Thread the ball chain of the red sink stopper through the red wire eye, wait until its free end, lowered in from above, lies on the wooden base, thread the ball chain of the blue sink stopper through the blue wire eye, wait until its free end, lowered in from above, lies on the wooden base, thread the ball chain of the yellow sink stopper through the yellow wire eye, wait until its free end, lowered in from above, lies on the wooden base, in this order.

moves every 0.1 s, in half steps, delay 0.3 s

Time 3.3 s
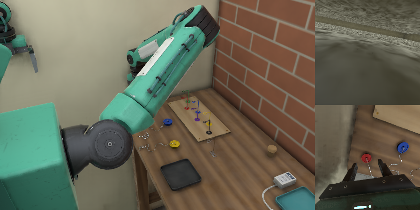C533 R475661499500600500575500434064e524559435 L372606464500600500593500537110e306584407

R497556495
R497536499500500500476
R498516501
R498506501
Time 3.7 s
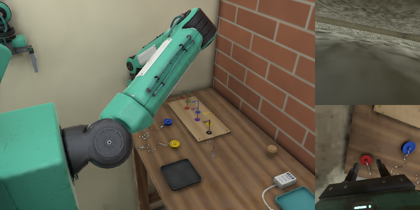C533 R474670498500600500575500434056e522562438 L372606464500600500593500537110e306584407

hold
R498506501500500500493
R498506501503500501504
hold
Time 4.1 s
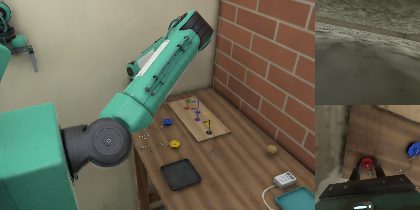C533 R474674498500600500575500434038e521564440 L372606464500600500593500537110e306584407

hold
R498506501500500500500
hold
hold
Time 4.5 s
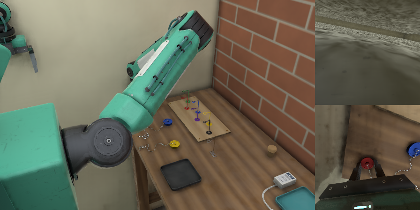C533 R474674498500600500575500434038e521564440 L372606464500600500593500537110e306584407

R497496499
R496480498501498502500
R491448489501490502500
R483418480500482500500
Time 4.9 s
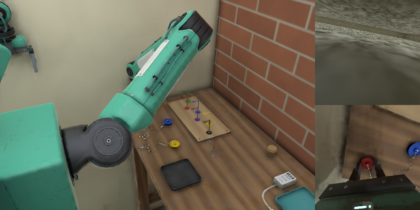C533 R474674498501600500575499434038e520564440 L372606464500600500593500537110e306584407

R477400472500472500500e512458465
R472396468500466500500
R470396464499464498500
R470396462499464498500
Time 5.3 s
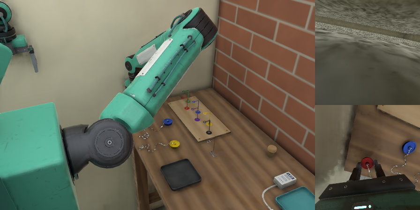C533 R472664497500600500580500440038e523560436 L372606464500600500593500537110e306584407

R469396463498464501500
R469396463498464501500
R472394465499462498500
R476394470499462498500
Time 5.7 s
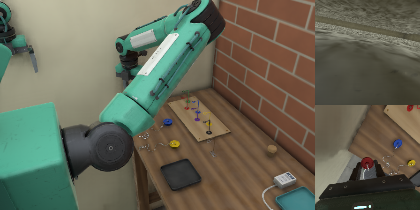C533 R467645491500600501591500459038e526552427 L372606464500600500593500537110e306584407

R481394479500464500500
R489396490500464500500
R503398498500464500500
R515400505498464501500
